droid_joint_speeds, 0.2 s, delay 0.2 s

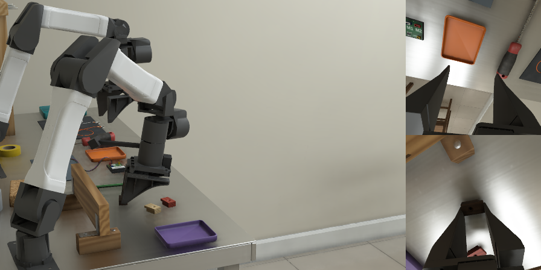R joints 28 27 98 63 82 47, 311 -102 20, -17 6 -98, 32 95 0, 34. L joints 1 22 80 77 91 3, 392 295 112, 2 2 -100, -3 100 2, 75. Camera -150 -1511 593, 41 87 -28, 91 -42 0

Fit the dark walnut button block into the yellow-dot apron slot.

[0.24, 0.05, -0.08, 0.12, 0.19, -1.27, 0.68, 0.00, 0.00, 0.00, 0.00, 0.00, 0.00, 0.00]
